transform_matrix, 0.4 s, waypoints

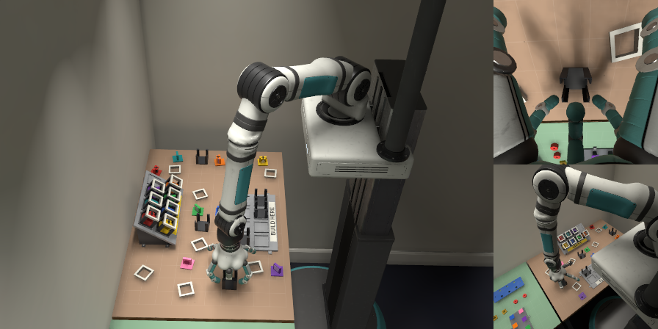R 381 298 898, 0 0 -100, -56 83 0, 101, tips 0 -119 127, 111 -36 129, 22 29 147, 12 -17 93, -35 -12 146. Base. Camera 361 1300 2219, -1 -76 -65, -100 0 3
matrix: -0.831 -0.556 0.001 0.381 -0.556 0.831 -0.002 0.298 0.000 -0.002 -1.000 0.898; gripper: 0.101; thumb: 0.000 -0.119 0.127; index: 0.111 -0.036 0.129; middle: 0.022 0.029 0.147; ring: 0.012 -0.017 0.093; little: -0.035 -0.012 0.146
base: 0.000 0.000 0.000

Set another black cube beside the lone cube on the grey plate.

matrix: -0.831 -0.556 0.002 0.381 -0.556 0.831 -0.001 0.298 -0.001 -0.002 -1.000 0.899; gripper: 0.097; middle: 0.017 0.024 0.147; little: -0.029 -0.010 0.147
